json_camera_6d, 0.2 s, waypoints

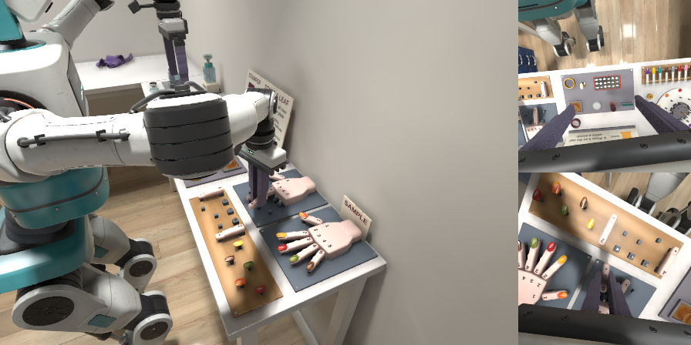R -2 68 739, -1 81 59, -68 -44 59, 14. L -248 -295 886, 0 81 59, -46 -53 72, 128. Base. Camera 556, 0 -81 -59
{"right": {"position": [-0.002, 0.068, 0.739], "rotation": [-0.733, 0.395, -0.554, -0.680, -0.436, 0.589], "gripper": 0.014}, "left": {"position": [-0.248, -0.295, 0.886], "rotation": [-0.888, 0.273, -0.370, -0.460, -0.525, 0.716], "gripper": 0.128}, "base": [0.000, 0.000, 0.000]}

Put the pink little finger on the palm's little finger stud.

{"right": {"position": [0.030, 0.064, 0.755], "rotation": [-0.671, 0.440, -0.597, -0.741, -0.395, 0.543], "gripper": 0.000}, "left": {"position": [-0.248, -0.295, 0.886], "rotation": [-0.888, 0.272, -0.371, -0.460, -0.525, 0.716], "gripper": 0.128}, "base": [0.000, 0.000, 0.000]}
